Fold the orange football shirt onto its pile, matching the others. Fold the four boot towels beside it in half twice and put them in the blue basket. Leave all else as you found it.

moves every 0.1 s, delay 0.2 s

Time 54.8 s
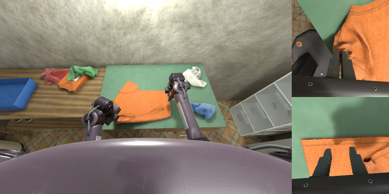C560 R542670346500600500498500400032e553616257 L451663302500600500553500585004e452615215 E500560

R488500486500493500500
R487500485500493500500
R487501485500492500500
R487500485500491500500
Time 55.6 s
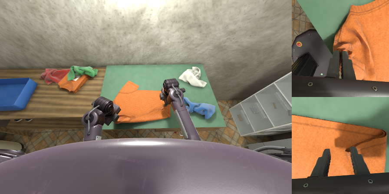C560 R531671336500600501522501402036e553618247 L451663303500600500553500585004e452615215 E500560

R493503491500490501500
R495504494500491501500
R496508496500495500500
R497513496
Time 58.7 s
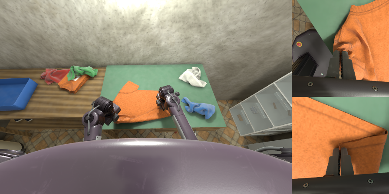C560 R527679331500600501537501407002e554619244 L451663303500600500553500585004e453615215 E500560

hold
hold
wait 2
R502495496500501500500 L501500497
R504490493500503500500 L502501495
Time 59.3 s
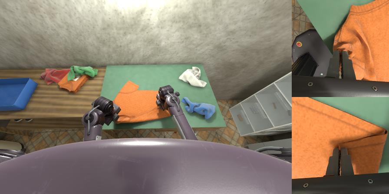C560 R527679331500600500537500407002e553619245 L451663303500600500553500585004e452615215 E500560

R505487491500504500500 L502502493
R506486490500504500500 L502502492500499499500
R506486489500505500500 L503503492
R507486488500506500500 L503503491
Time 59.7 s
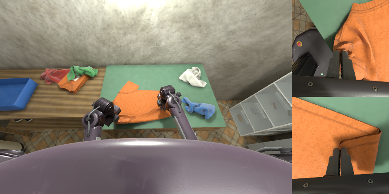C560 R529675329500600500533500406002e554619241 L452663301500600500553500585004e452615212 E500560

R507488486500506500500 L502504491
R507489485500506500500e508500488 L501504491
R507493484500506500500 L501504490
R507496482500507500500 L501505490
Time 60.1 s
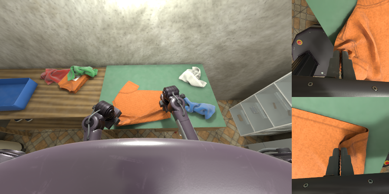C560 R532669323500600500525500403002e557619235 L453665297500600500553500585004e450614209 E500560

R507498480500508500500 L501506490
R507500479500508500500 L501506490
R507502478499508500500 L501506490
R507502477499508500500 L501506490
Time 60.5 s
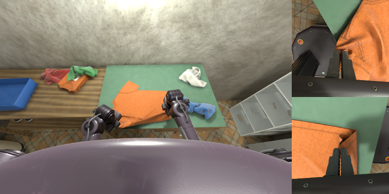C560 R535668314500600501513501401002e560618227 L454668293500600500553500585004e447612205 E500560

R506503477500508500500 L500507491
R505504478500508499500 L500507491
R504505480500505499500 L500507492
R504506482500502500500 L500507493
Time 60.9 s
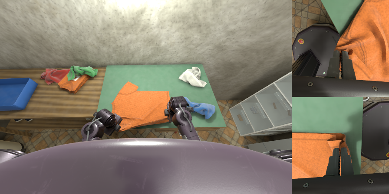C560 R538669306500600500502500400002e563616218 L454671289500600500553500585004e443611202 E500560

R503508484 L501507493
R503509485 L501507494
R503509486 L500507494
R502510487 L500506495
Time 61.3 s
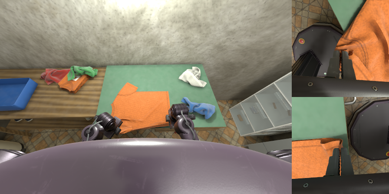C560 R539672299500600500499500400002e565614211 L454674287500600500553500585004e439610201 E500560

R502510489 L500505495
R502508491 L500504496
R501504494
R500501498
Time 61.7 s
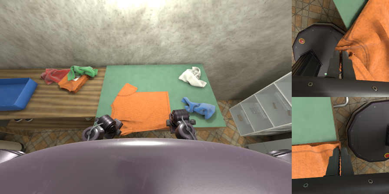C560 R540677293500600500499500400002e565612207 L454677285501600500553500585004e436609200 E500560

L500500499
hold
hold
R500497499 L499496499
R500495500 L499492500
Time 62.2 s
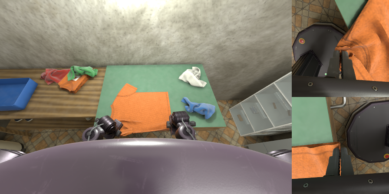C560 R540678293500600500499500400002e565612207 L454677285501600500553500585004e436609200 E500560

R500494500 L500489501
R500493501 L501488502
R500492502 L500488503500499501500
R500491504 L500488506
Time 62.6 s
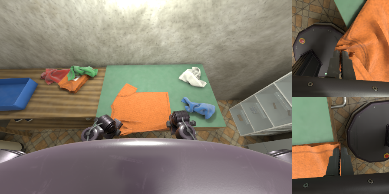C560 R540676293500600500499500400002e565612207 L454674285501600500553500585004e440609200 E500560

R500491505 L500487508
R500492506500499500500 L500487510
R500493508 L500488512
R500493510 L499489514500499500500
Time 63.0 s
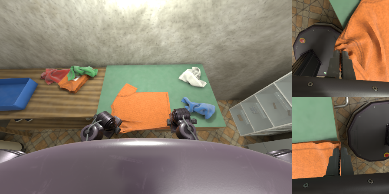C560 R540672295500600500499500400002e565613209 L454668289500600500552500585004e445611202 E500560

R500494511 L499491517
R500495512 L500492519
R501497513 L500494520500499500500
R500498514500499500500 L499497520
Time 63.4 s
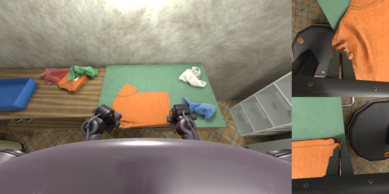C560 R540669300500600500500500400002e564615214 L454664296500600500552500586004e451614209 E500560

R500499513 L499500520
R500500513 L500502521
R500502513 L500504520500499501500
R500504512501499500500 L499506519
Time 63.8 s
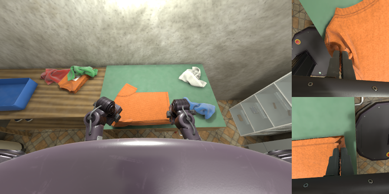C560 R540669307500600500501500400002e561617219 L454664306500600500551500586004e452616219 E500560

R500505511 L499508517
R500506510 L499509515501499500500
R500506509 L500511513
R500507507 L500512510500499500500
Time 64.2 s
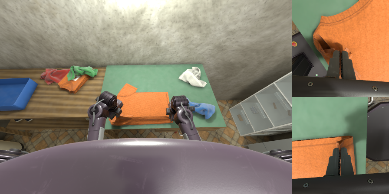C560 R540671312500600500502500400002e560618224 L453667314499600500550500587004e449618226 E500560

R500507505 L500512508
R500507504500499500500 L500511506
R500507502 L500511505
R500506501 L500511503
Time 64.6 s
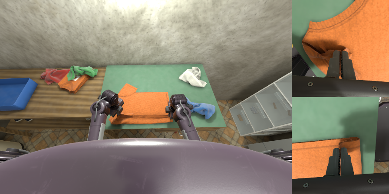C560 R540675315500600500502500400002e558618226 L453673318499600500549501587004e446619230 E500560

R501505501 L500509501500499500500
R501505500 L500507500
L500504499
L500501499
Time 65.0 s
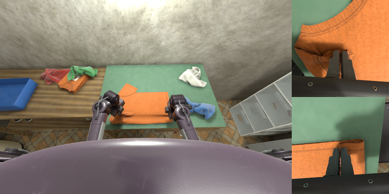C560 R540678316500600500503500400002e558619227 L453677319499600499549501587004e444619232 E500560

hold
hold
L500501499
L500502499
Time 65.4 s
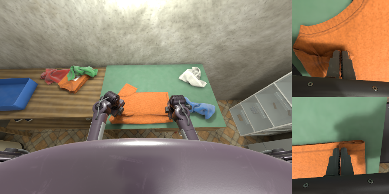C560 R540678316500600500503500400002e558619227 L453678319499600500549501587004e444619232 E500560

L500502499
R500500500500500500510 L500502500500500500510
R500500502500500500509 L500501501500500500508
R500500503500500500517 L501500502500500500515
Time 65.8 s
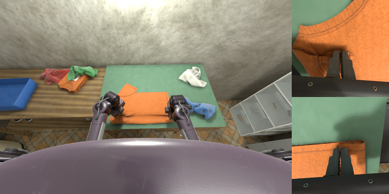C560 R540678316500600500503500400002e558619227 L454679319500600500549501587004e443619232 E500560

R500499503 L502500503
R500499504500500500517 L503500503500500500523
R499499504 L502500503
R499499504 L502499503500500500513
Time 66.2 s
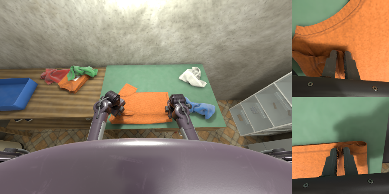C560 R540678318500600500503500400023e557619229 L454679321500600499549501587021e443619234 E500560

R500500505 L502499503
R500500507 L502500503501500500508
R500500507 L502500503
R500499508 L502499503
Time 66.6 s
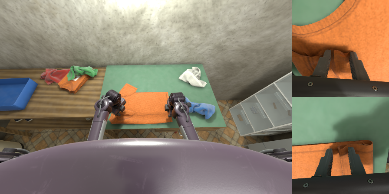C560 R540678320500600500503500400028e557619231 L455679323500600500549500587042e443619235 E500560

R499499508 L502499501
R499499507 L501499500
R500500507 L500494499
R500499508 L500489499
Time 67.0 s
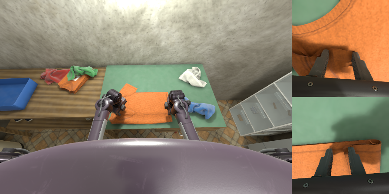C560 R540678324500600500503500400028e556619235 L456679323500600500549500587042e443619236 E500560

R500495510 L500487499
R500492512 L500486500
R500490513 L500486499
R499489514 L501487501500499500496
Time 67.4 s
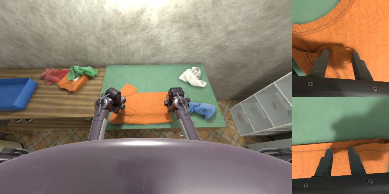C560 R540676330500600500503500400028e555619239 L456673324500600500549500587042e446619236 E500560

R499489513 L500491510500494500500
R499490514 L499494520500489500493
R500492520 L499496524500487500500
R500494524 L499496524500487500496
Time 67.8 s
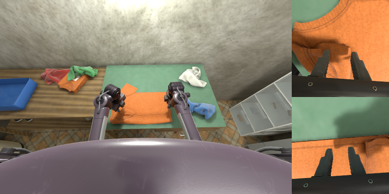C560 R540671337500600500503500400028e554619246 L455669330500600500539500592035e447619240 E500560

R500494525 L499496524500487500500
R500494525 L499495523500487500497
R500494525 L499495523501487500500
R500494524 L499496522501488500500
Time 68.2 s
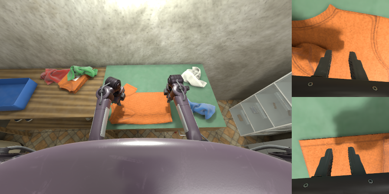C560 R540669348500600500503500400028e553616256 L455668340500600499520501598028e447618250 E500560

R500496514 L499497513501493500500
R500498504 L500498503
hold
L500499498500500500500
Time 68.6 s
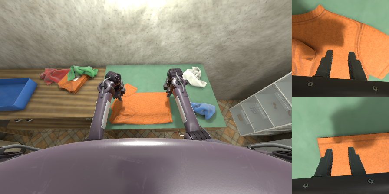C560 R540668353500600500503500400028e552614262 L455667345500600500511500599028e446617255 E500560

R500500499
hold
hold
Re500504502 Le501504501
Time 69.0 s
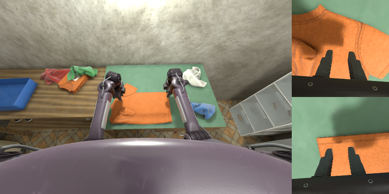C560 R540668353500600500503500400028e552614263 L455667345500600500511500599028e446617256 E500560

Re500508503 L500498498e502508502
R501498498e501510503 Le503511503
Re501512504 Le503512504
Re501514504 Le503514504
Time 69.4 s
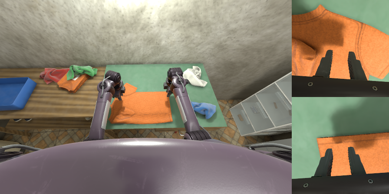C560 R540665353500600500503500400028e552614263 L455664345500600500511500599028e447617256 E500560

Re501516504 Le504516504
Re501517505 Le504518505
Re501518506 Le504518506
Re501518506 Le504518506
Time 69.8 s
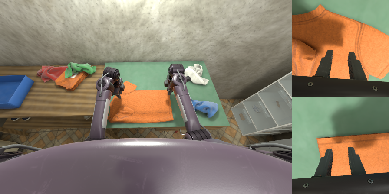C560 R540656353500600500503500400028e553613264 L455655345500600500511500599028e449615256 E500560

R500499499e500518506 Le504518507
Re500518506 Le504518507
Re501517507 Le504518508
Re501516507 Le503516507
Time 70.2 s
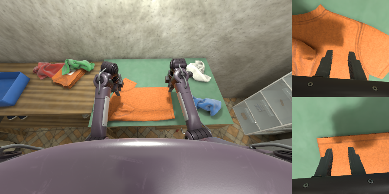C560 R540648353500600500503500400028e553613265 L455647345500600500511500599028e451616258 E500560

Re500514506 Le503514507
R500500499e500511506 Le502511507
Re500509505 L500500499e502509506
Re500507504 Le501507505
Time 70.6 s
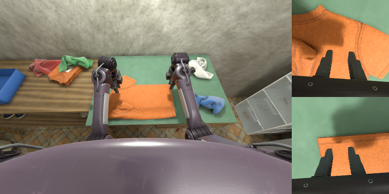C560 R540641353500600500503500400028e554612267 L455639345500600500511500599028e452615260 E500560

R500500499
hold
hold
hold
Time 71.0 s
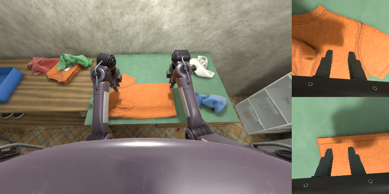C560 R540639353500600500503500400028e554612268 L455637345500600500511500599028e453614261 E500560

R500501501500500500497 L501501507500502500497
R500501503500500500497 L501502515500504500500
R499501505 L501503520500506500500
R499502506500500500497 L501503523500507500500
R500502506 L501503526501508500500
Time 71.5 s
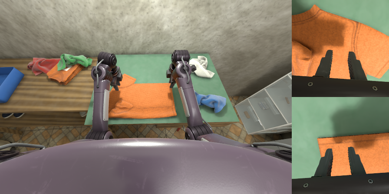C560 R539639355500600500503500400025e553612269 L455638351500600500516500599028e452612266 E500560

R500502506 L501503527501509500500
R500502506 L502503528500509500500
R500502507 L501503529500508500500
R499503507 L501503529501508499500
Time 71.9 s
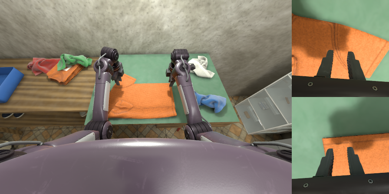C560 R539640358500600500503500400025e553610272 L456640363500600499529501596025e451607276 E500560

R499502506501499500500 L501503528501508499500
R500502506 L502502526501508500500
R500502505 L502502524501508500500
R499501504 L501502520501506500500
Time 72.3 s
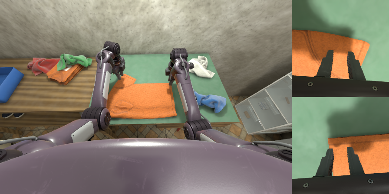C560 R539642361500600500504500400025e552609274 L456642375500600499539500592025e449599287 E500560

R499500504 L500501516501505500500
L500500508
L500499501500501500500
hold
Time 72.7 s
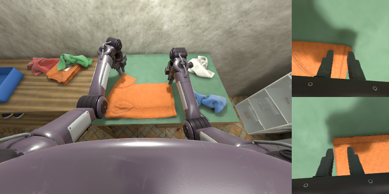C560 R539642363500600500504500400025e552608275 L457643383500600500548500588025e447592294 E500560

hold
R501500499 L500499499
hold
hold
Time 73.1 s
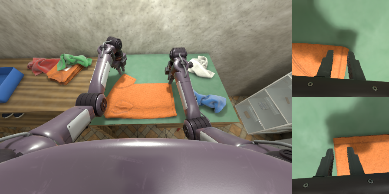C560 R539642363500600500504500400025e552608275 L457643383500600500548500588025e447591294 E500560

R501500499
hold
hold
hold
